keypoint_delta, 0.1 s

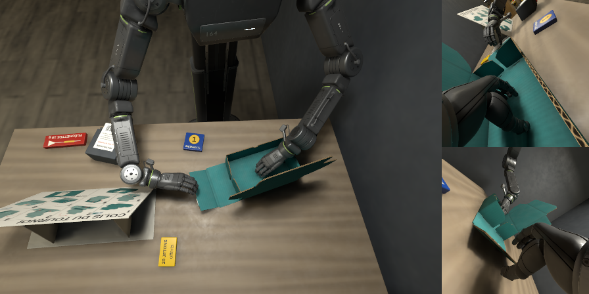R -84 772 198, 57 79 -24, 82 -56 11, 45, tips 13 9 105, 17 67 105, 3 67 105, -10 67 102, -23 68 92. L 214 813 306, 0 100 -1, 88 1 48, 56, tips 12 -7 105, 17 -71 106, 3 -80 105, -11 -80 103, -23 -81 89. Base. Camera 829, 4 90 43, 100 -4 0

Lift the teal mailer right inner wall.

R512513505507495499494504498t500504500i500495500m500495500r500495500l500496500 L501514502513499508491501496t501507500i501491499m500500500r500500500l500499500 B500500500
